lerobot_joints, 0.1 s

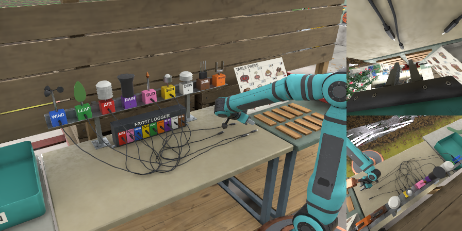R joints -9 -4 123 -53 83 122, 547 -105 74, -7 -82 -57, 100 -9 0, 24. Camera -346 925 768, 76 -47 -44, -54 -84 -4
{"j1.pos": -8.8, "j2.pos": -3.7, "j3.pos": 123.3, "j4.pos": -53.2, "j5.pos": 83.5, "j6.pos": 121.8, "grip.pos": 22}

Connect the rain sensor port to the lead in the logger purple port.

{"j1.pos": -8.1, "j2.pos": -3.5, "j3.pos": 123.7, "j4.pos": -53.6, "j5.pos": 83.0, "j6.pos": 122.0, "grip.pos": 22}
